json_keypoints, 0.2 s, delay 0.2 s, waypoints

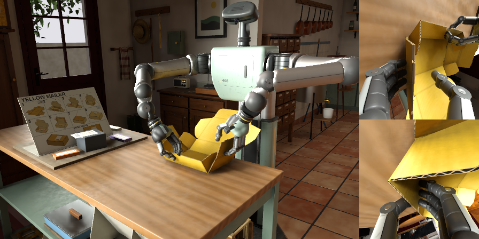R 553 -34 47, -15 55 -82, -96 12 26, 0, tips 0 -11 144, 23 7 146, 0 5 146, -23 3 144. L 467 156 113, -2 -57 -82, -5 -82 57, 51, tips 0 35 145, 23 -35 146, 0 -34 147, -23 -34 147. Base. Camera 1420 765 510, -72 -64 -25, -66 75 -3
{"right": {"points": [571.4, -100.2, 145.3, 562.6, -35.5, 44.2, 543.4, -33.0, 49.4], "thumb": [0.0, -11.0, 144.1], "index": [23.0, 7.3, 145.7], "middle": [0.0, 5.0, 146.2], "ring": [-23.0, 2.8, 143.7]}, "left": {"points": [469.7, 224.3, 212.0, 464.9, 126.7, 133.8, 468.8, 185.3, 93.1], "thumb": [0.0, 35.1, 145.0], "index": [23.0, -34.5, 146.5], "middle": [0.0, -34.1, 146.8], "ring": [-23.0, -34.0, 146.6]}, "base": [0.0, 0.0, 0.000]}

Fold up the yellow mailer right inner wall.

{"right": {"points": [571.0, -100.8, 143.3, 563.1, -36.3, 41.9, 543.0, -33.6, 47.3], "thumb": [0.0, 8.6, 133.8], "index": [23.0, 0.5, 142.4], "middle": [0.0, -10.5, 138.6], "ring": [-23.0, -7.8, 138.1]}, "left": {"points": [466.9, 172.2, 225.9, 462.5, 82.0, 139.3, 466.5, 143.4, 104.2], "thumb": [0.0, 34.4, 145.0], "index": [23.0, -31.8, 146.5], "middle": [0.0, -32.3, 146.1], "ring": [-23.0, -32.9, 146.3]}, "base": [-0.2, -0.2, 0.000]}
